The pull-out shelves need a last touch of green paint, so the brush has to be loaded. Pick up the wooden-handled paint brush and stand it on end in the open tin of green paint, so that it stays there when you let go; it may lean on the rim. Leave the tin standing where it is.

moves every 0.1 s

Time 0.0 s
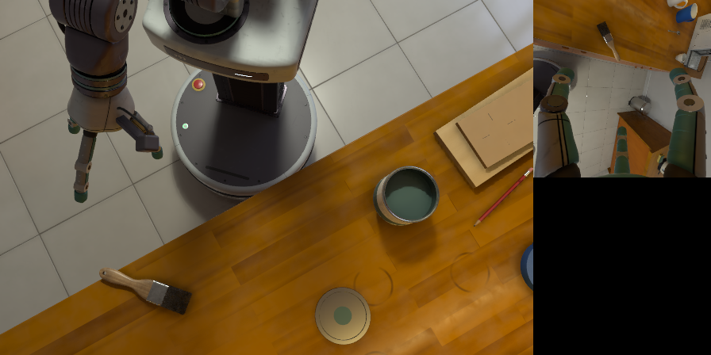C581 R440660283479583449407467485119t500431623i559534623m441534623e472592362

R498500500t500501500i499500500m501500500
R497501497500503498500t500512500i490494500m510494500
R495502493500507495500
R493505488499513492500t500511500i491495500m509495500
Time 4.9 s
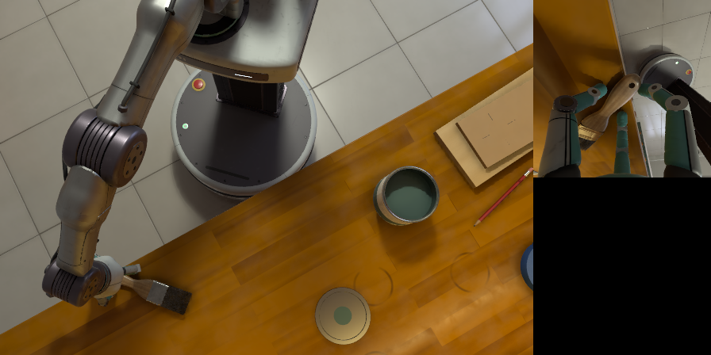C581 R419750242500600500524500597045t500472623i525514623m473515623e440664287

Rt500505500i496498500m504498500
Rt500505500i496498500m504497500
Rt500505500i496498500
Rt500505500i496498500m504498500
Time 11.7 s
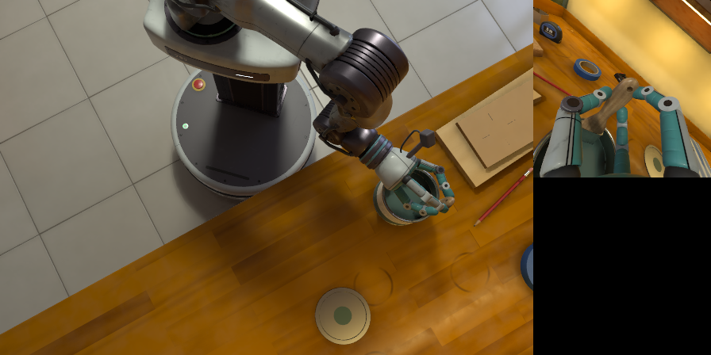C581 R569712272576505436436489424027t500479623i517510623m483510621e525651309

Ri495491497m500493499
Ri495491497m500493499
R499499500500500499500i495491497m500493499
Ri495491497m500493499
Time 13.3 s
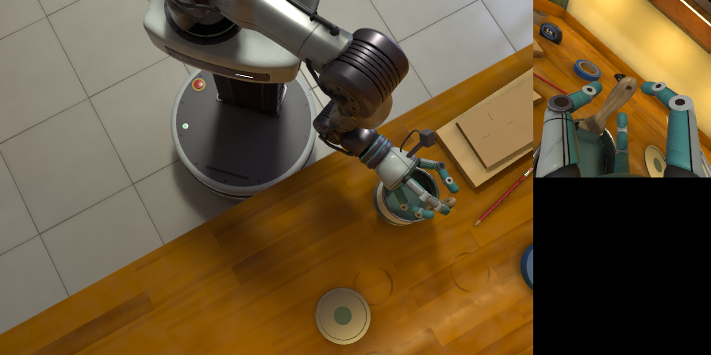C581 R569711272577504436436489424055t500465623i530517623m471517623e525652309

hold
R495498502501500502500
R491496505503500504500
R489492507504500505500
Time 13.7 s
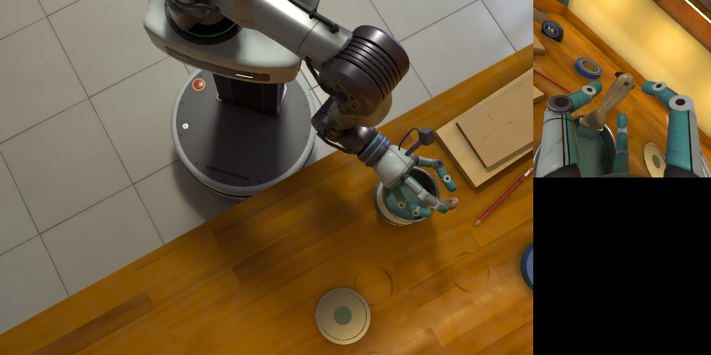C581 R567711273576508436437489423056t500465623i530517623m471517623e525649309

R488489508506500507500
R488484508508500509500
R488479508509500511500
R489475507509500512500
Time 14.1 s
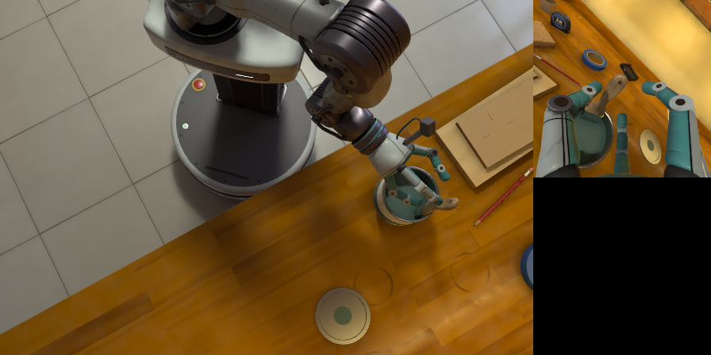C581 R563705277574524438438490422056t500465623i530517623m470517623e521633313

R490473506510500512500
R492474505509500511500
R493476504508500510500
R495480502506500508500
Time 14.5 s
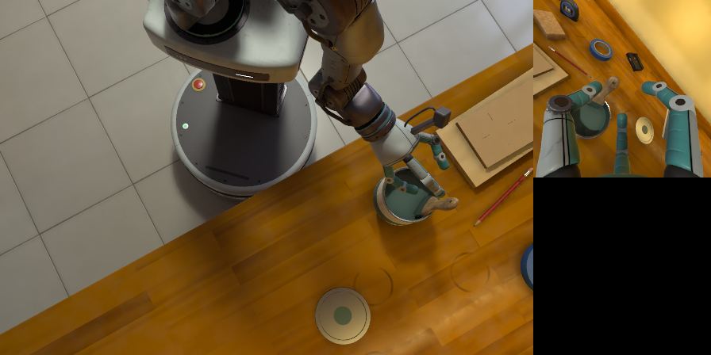C581 R560694280569544442440490421056t500465623i530517623m470517623e510613322

R496485501505500506500
R497491500503500504500
R498496500
hold
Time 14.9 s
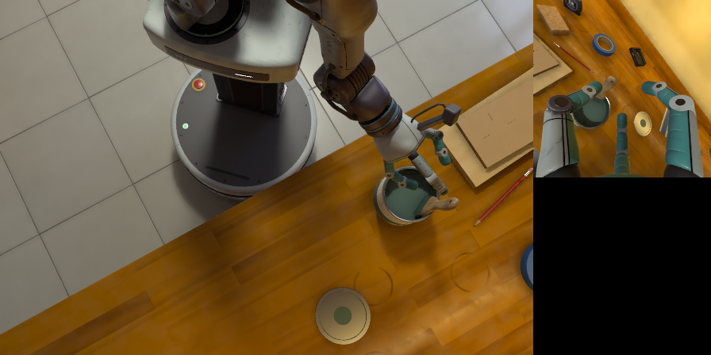C581 R559690280566551444440490420056t500465623i530517623m470517623e505608326

hold
hold
hold
hold
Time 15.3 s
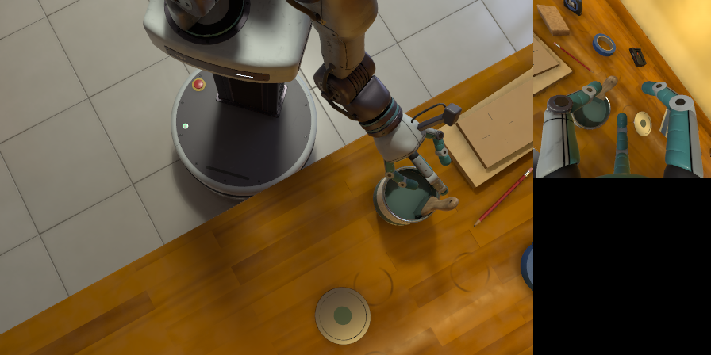C581 R559690280566551444440490420056t500465623i530517623m470517623e505608326

R498500499
hold
hold
hold
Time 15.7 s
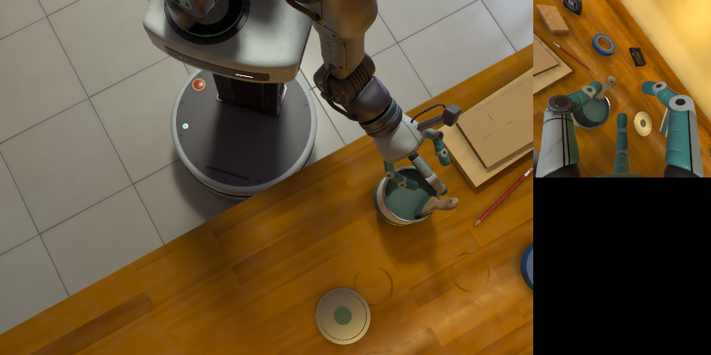C581 R559690280566551444440490420056t500465623i530517623m470517623e505608326

hold
hold
hold
hold
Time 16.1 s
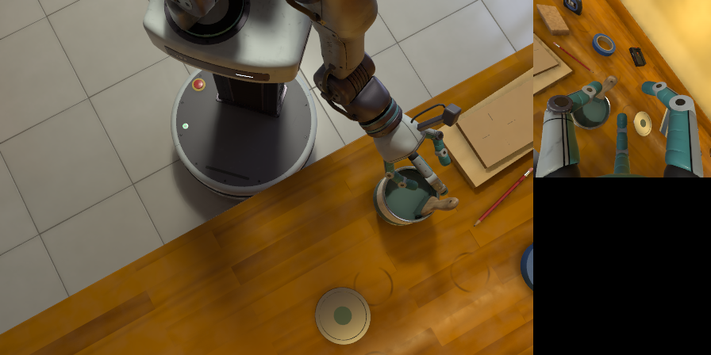C581 R559690280566551444440490420056t500465623i530517623m470517623e505608326

hold
hold
hold
hold
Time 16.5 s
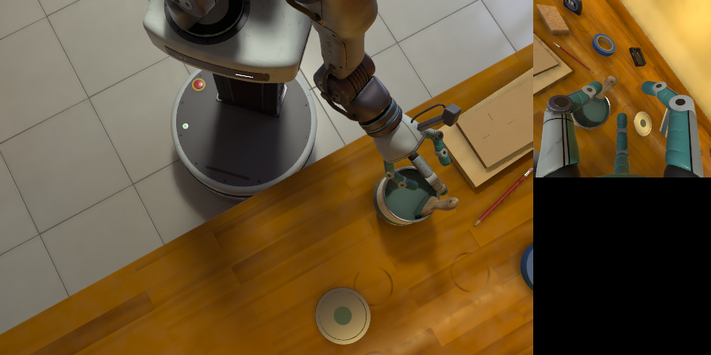C581 R559690280566551444440490420056t500465623i530517623m470517623e505608326

hold
hold
hold
hold
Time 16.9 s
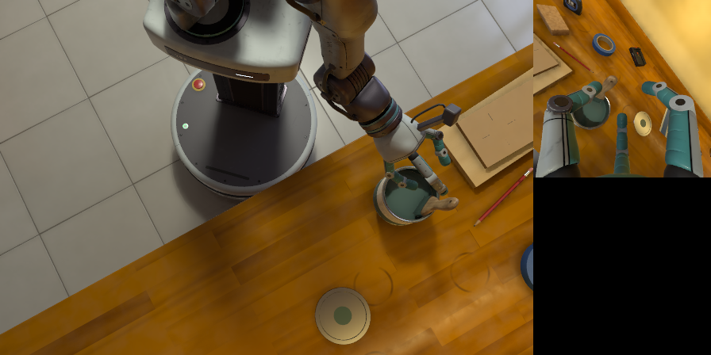C581 R559690280566551444440490420056t500465623i530517623m470517623e505608326

done
